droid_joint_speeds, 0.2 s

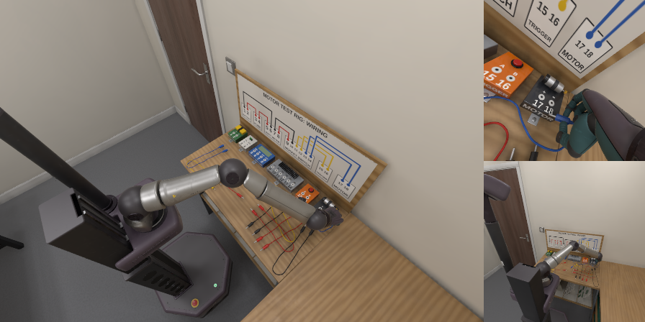R joints 27 80 -35 49 -93 -41 96, 654 -423 877, 4 -6 -100, 99 -10 4, 2, tips 18 34 106, 18 57 108, 7 45 62, -10 43 56, -22 42 51. Torso joints 777. Base. Camera 174 -523 1862, 33 50 -80, 78 -62 -7

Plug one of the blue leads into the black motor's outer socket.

[-0.15, -0.11, 0.06, 0.19, 0.14, 0.26, -1.03, 1.00, -0.005, -0.003, 0.006, 0.000, 0.000, 0.000, 0.000, 0.000, 0.000, 0.000, 0.000, 0.000, 0.000, 0.000, 0.000, 0.000, 0.000, 0.000, 0.00]
